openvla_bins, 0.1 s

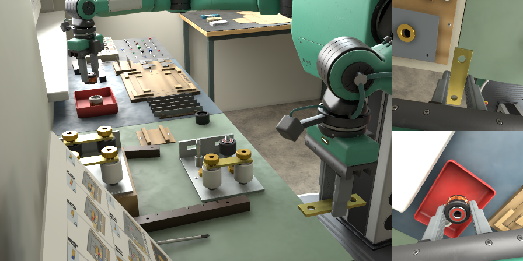R -327 -169 1361, 3 91 41, 47 -38 80, 39. L 205 107 662, 3 91 42, -27 -40 88, 25. Base. Camera 504, -3 -91 -42

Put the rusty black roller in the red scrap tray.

128 143 135 128 128 128 0 128 128 128 128 128 128 35 128 128 128
